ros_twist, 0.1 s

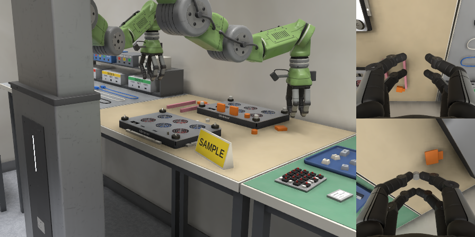R 606 -235 74, 4 -4 -100, 67 75 0, 10, tips 19 -11 146, 18 15 146, -18 6 146, -18 -5 146. L 452 350 134, 0 0 -100, 0 100 0, 34, tips 18 25 147, 18 -25 146, -18 -25 147, -18 25 146. Base. Camera -497 -916 382, 63 73 -26, 76 -65 1

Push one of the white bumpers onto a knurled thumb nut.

right_twist: {linear: {x: -0.212, y: 0.156, z: 0.041}, angular: {x: 0.03, y: 0.07, z: 0.72}}
right_gripper: {position: 0.000}
right_thumb: {thumb_x: 0.000, thumb_y: 0.020, thumb_z: -0.009}
right_index: {index_x: 0.000, index_y: -0.037, index_z: -0.016}
right_middle: {middle_x: 0.000, middle_y: -0.018, middle_z: -0.009}
right_ring: {ring_x: 0.000, ring_y: 0.028, ring_z: -0.018}
left_twist: {linear: {x: 0.000, y: 0.000, z: 0.000}, angular: {x: 0.00, y: 0.00, z: 0.00}}
left_gripper: {position: 0.034}
left_thumb: {thumb_x: 0.000, thumb_y: 0.000, thumb_z: 0.000}
left_index: {index_x: 0.000, index_y: 0.000, index_z: 0.000}
left_middle: {middle_x: 0.000, middle_y: 0.000, middle_z: 0.000}
left_ring: {ring_x: 0.000, ring_y: 0.000, ring_z: 0.000}
cmd_vel: {linear: {x: 0.000, y: 0.000}, angular: {z: 0.00}}
